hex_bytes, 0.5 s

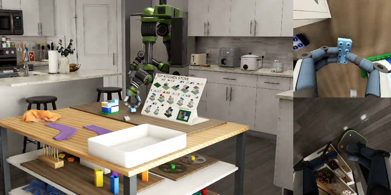R -111 415 3288, 0 100 0, 94 0 35, 21, tips 0 -19 129, 12 18 131, -12 18 131. L -98 496 2372, -1 100 0, -89 -1 -45, 14, tips 0 16 130, 12 -15 131, -12 -15 131. Base. Camera 1410, 0 18 98, 100 0 0

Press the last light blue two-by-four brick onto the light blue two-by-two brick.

800800800800800800D658008008008008008008008008007F97FC6EC800800800FFF800800800800800800800800800800800800
